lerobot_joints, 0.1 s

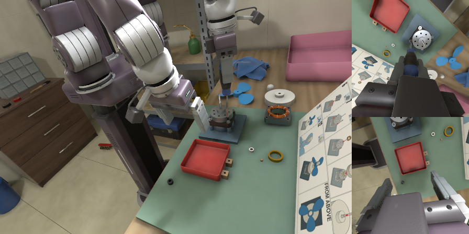R joints 18 8 39 103 26 36 -124, 379 -233 214, 3 26 -97, 99 -11 1, 94. L joints -32 25 27 78 0 50 -124, 437 -49 245, 0 0 -100, -39 92 0, 30. Torso joints 803. Base. Camera 584 -545 497, -49 66 -57, 87 43 -24
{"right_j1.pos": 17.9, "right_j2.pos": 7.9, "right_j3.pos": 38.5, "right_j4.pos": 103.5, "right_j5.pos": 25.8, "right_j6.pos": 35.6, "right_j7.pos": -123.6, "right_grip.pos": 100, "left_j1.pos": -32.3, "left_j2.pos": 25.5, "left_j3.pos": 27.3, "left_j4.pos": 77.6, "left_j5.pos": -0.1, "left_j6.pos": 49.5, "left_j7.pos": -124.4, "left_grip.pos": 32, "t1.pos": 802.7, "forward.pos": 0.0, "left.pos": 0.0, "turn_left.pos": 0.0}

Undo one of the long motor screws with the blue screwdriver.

{"right_j1.pos": 17.8, "right_j2.pos": 7.9, "right_j3.pos": 38.5, "right_j4.pos": 103.4, "right_j5.pos": 25.7, "right_j6.pos": 35.7, "right_j7.pos": -123.5, "right_grip.pos": 100, "left_j1.pos": -32.3, "left_j2.pos": 25.7, "left_j3.pos": 27.6, "left_j4.pos": 77.7, "left_j5.pos": -0.3, "left_j6.pos": 49.0, "left_j7.pos": -124.3, "left_grip.pos": 0, "t1.pos": 802.4, "forward.pos": 0.0, "left.pos": 0.2, "turn_left.pos": 0.0}
